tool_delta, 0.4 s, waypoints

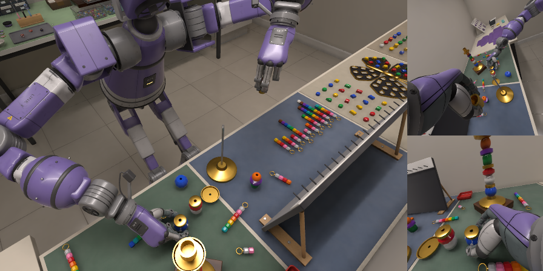R -85 647 270, 61 71 36, 51 0 -86, 27, tips 15 17 124, 15 75 125, 6 44 63, -10 43 56. L 144 380 532, 0 100 0, 36 0 93, 22, tips 14 -27 124, 23 -64 125, 6 -64 125, -11 -43 56. Base. Camera 666, -2 74 68, 100 3 0

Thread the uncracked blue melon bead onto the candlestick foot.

R510485454500500501514t500491500i500511500m500499509r500498508 L500498499501500499485t502489497i499505498m501504499r500500500 B500500500
